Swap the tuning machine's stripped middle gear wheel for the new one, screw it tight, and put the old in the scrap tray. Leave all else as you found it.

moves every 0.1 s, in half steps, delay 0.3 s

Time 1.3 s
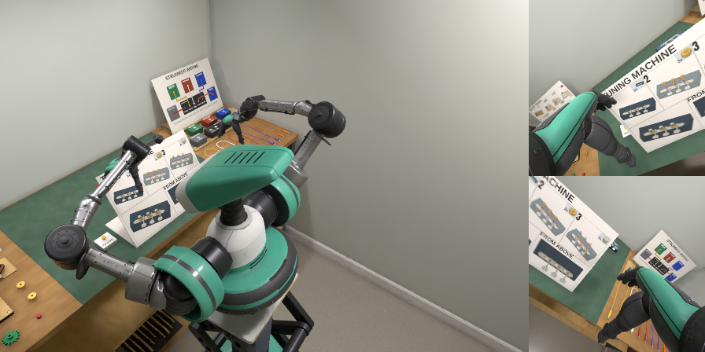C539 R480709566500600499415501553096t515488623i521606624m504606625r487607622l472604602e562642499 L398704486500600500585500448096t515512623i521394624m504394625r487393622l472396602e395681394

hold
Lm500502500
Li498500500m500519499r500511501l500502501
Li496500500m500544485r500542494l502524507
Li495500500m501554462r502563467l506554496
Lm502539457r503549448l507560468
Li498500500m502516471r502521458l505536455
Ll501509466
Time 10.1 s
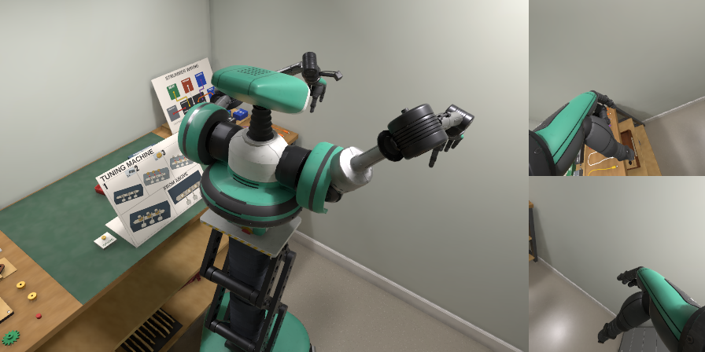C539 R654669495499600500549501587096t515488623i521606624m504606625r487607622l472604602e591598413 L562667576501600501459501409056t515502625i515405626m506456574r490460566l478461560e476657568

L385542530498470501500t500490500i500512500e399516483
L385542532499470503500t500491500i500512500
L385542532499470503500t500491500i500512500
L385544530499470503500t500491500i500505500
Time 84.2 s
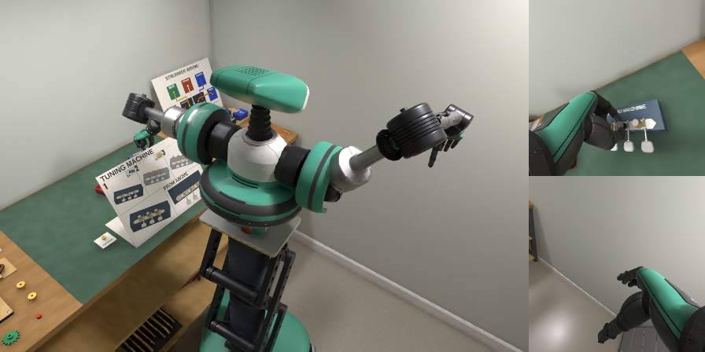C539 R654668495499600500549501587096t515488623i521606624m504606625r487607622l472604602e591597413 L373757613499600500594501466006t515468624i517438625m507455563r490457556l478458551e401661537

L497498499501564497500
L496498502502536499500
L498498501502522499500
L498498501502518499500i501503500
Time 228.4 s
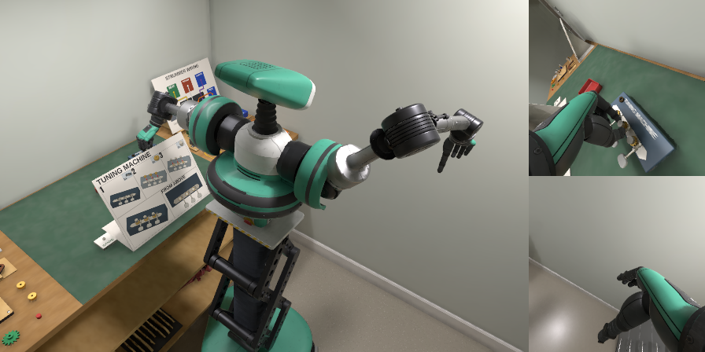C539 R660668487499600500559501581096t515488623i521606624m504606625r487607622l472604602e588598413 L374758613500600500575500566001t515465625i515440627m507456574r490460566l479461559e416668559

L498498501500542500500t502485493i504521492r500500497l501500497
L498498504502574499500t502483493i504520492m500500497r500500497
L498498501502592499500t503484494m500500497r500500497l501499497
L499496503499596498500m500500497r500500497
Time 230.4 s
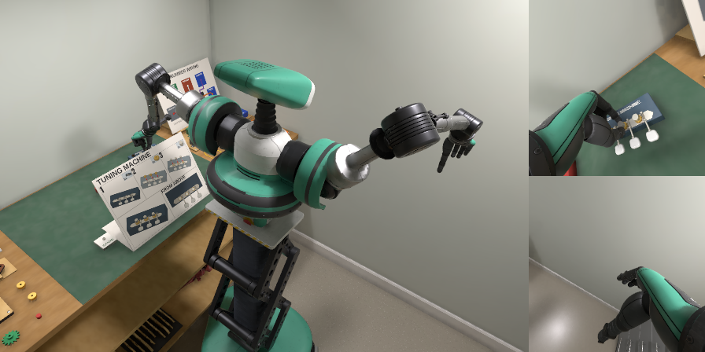C539 R660668487499600500559501581096t515488623i521606624m504606625r487607622l472604602e588597413 L373757614500600501592501461003t514466625i516440626m507455563r490459556l478458551e413642555

L503504498500400500500t500504500m500502504r500500504
L503502498500402500500t500502500i499498499m500501508r500499505l501502505
L503500498500408500500m500501504r500501505l501501504
L504502495497440499500i500501500m500500502r500501505
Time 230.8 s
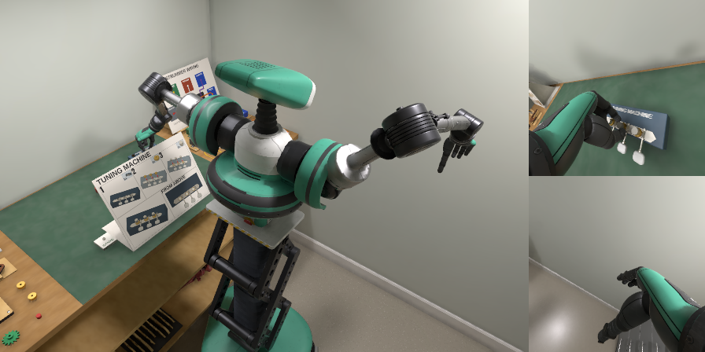C539 R660668487499600500559501581096t515488623i521606624m504606625r487607622l472604602e588597413 L373757614499600501596500529008t515469624i515436626m507456565r490459558l478459552e413655557

Li500501500m499500502l500500502
Lr500500502
Lm500500502r500500502l500500502
Lt500498500i500503500m500500504r500500501l500500503
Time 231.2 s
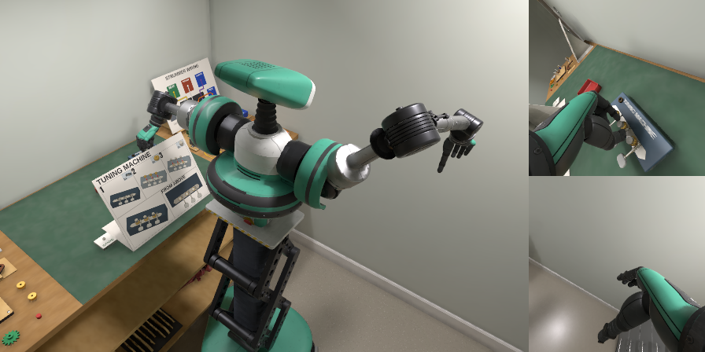C539 R660668488499600500559501581096t515488623i521606624m504606625r487607622l472604602e588597413 L374758613500600500574500567008t515469624i515436625m507457570r490460564l479460556e416669559

L502500499t500495500i500505500m500500503
L502500499500502500500i500505500
L500500500500504500500t500496500i501506500
L500500500500504500500t500496500i500501500
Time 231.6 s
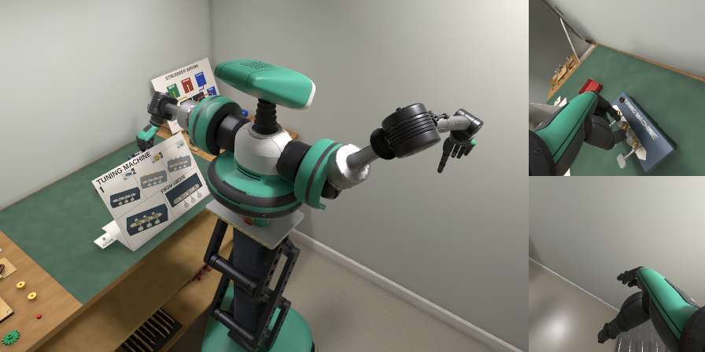C539 R660668487499600500559501581096t515488623i521606624m504606625r487607622l472604602e588597413 L374758613500600500574500567004t515467624i515439626m506457574r490460566l478461560e416669559

L500500500500506500500t501498500i501504499
L500500500500512500500t501493498i502510497m500500499r500500499l501500498
L498500501502542499500t501488496i502515495m500500497r500500497
L498498501502574499500t502485494i503517493l501500497
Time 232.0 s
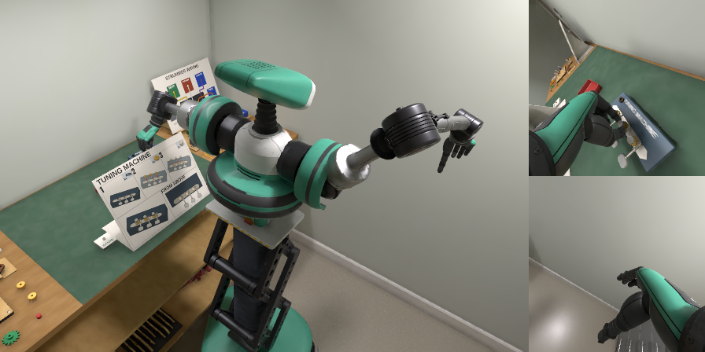C539 R660668487499600500559501581096t515488623i521606624m504606625r487607622l472604602e588597413 L374758613500600500576501565001t515464625i515440626m506457574r490460566l478460560e416668559

L498498501499592498500t502485494i503518493m500500497r500500497
L498498501499594498500m500500497r500500497l501500498
L499496503500594500500m500500497r500500497l500500498
L499496503500594500500m500500497r500500497l500500498
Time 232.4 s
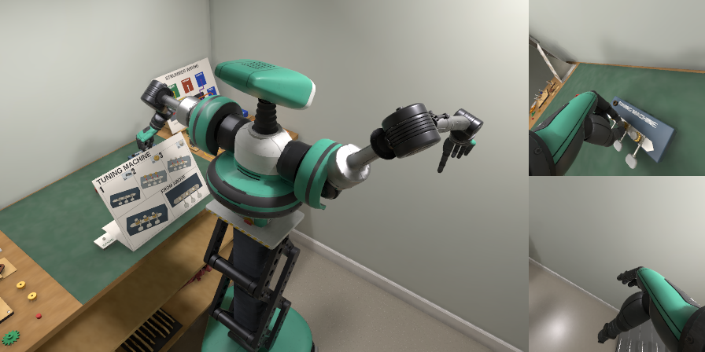C539 R660668487499600500559501581096t515488623i521606624m504606625r487607622l472604602e588597413 L373758613500600500597500525000t515463624i516442625m506456571r490460563l479460557e413654557

L500494504501596497500t502484494m500500497r500500497l500500498
L502494503501588497500e493472481
L503496501501556497500t503484494m500500497r500499498l500499498
L505496501
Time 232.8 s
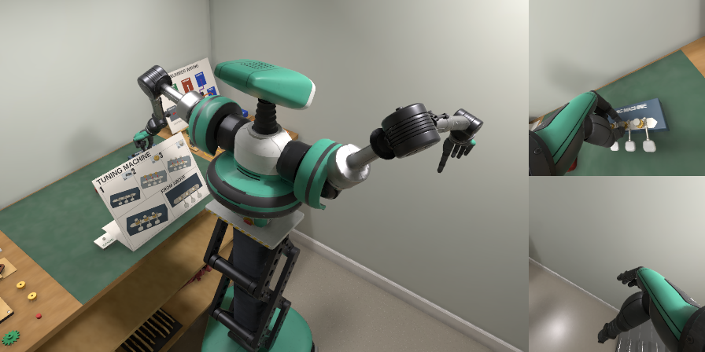C539 R660668487499600500559501581096t515488623i521606624m504606625r487607622l472604602e588597413 L373758613499600500590501457000t514464624i516443625m506456567r490460559l479460554e413642555

L505496501500504500500
Lm500499498r499499499l500499499
hold
Lt502488496i502513495r500499499
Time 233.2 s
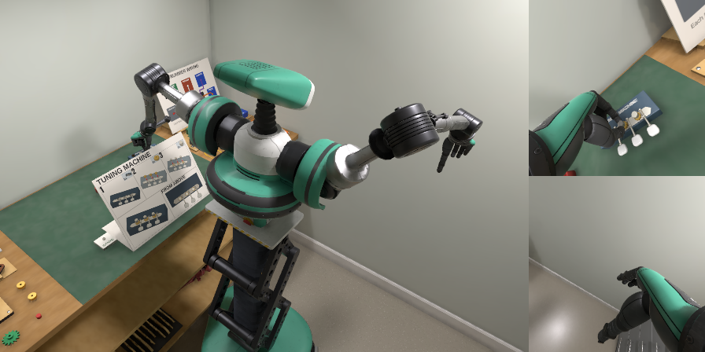C539 R660668487499600500559501581096t515488623i521606624m504606625r487607622l472604602e588598413 L373758613500600500577500436000t515463624i516442626m506456565r490460558l479459552e412640553

L505496501502494499500t501496499i501505499m500501501r501500500
L504496502502484499500t500501500i500499500l500501501
L502496503501454502500t500501500r500501501
L502498503501424502500t501502500i500499500
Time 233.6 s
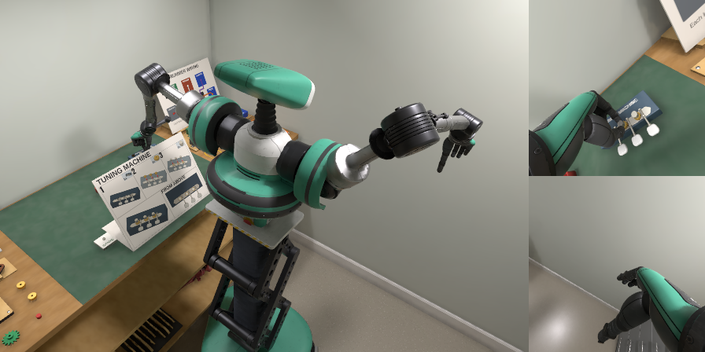C539 R660668487499600500559501581096t515488623i521606624m504606625r487607622l472604602e588598413 L373758613500600500577500436000t515463624i516441626m507455563r490459557l478458552e412640553

L504502500500406500500t501501500i500498500
L503504498497402499500t501502500i500497500
L502506496497400499500
L502504496500400500500m500500502r500500502l501500501
